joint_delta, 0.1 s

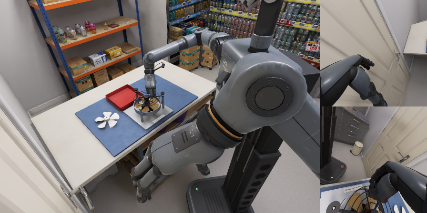R joints -5 81 -10 105 115 -68 -77, 415 -390 201, -1 1 -100, 13 99 1, 16, tips 17 29 123, 25 60 124, 6 63 124, -14 43 56. L joints -5 88 50 121 94 -97 28, 427 414 617, 0 0 -100, -100 0 0, 96, tips 17 13 122, 29 -106 123, 6 -107 125, -18 -107 121. Torso joints 863. Base. Camera 459 602 946, -6 -76 -65, -99 12 -5

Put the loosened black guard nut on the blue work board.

R287555643562535631569486t501512497i500496499m500493497r500500500 L500500500501500500501500 B500500500
